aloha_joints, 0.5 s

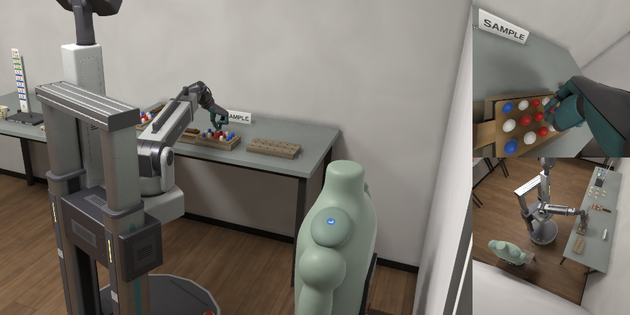R joints -28 100 66 -29 -77 53, 634 217 863, 1 0 -100, 91 -42 1, 0, tips 15 40 122, 21 52 120, 6 37 87, -9 31 79, -18 32 70. Torso joints 465. Base. Camera -931 -1347 1673, 67 62 -40, 69 -73 2
[-0.480, 1.749, 0.066, -0.511, -1.343, 0.923, 0.00, 0.015, 0.040, 0.122, 0.021, 0.052, 0.120, 0.006, 0.037, 0.087, -0.009, 0.031, 0.079, -0.018, 0.032, 0.070, 0.465, 0.000, 0.000, 0.000]

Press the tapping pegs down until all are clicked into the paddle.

[-0.491, 1.727, 0.060, -0.515, -1.332, 0.943, 0.00, 0.015, 0.044, 0.120, 0.021, 0.051, 0.120, 0.006, 0.036, 0.087, -0.009, 0.031, 0.078, -0.018, 0.033, 0.071, 0.465, 0.000, 0.000, 0.000]
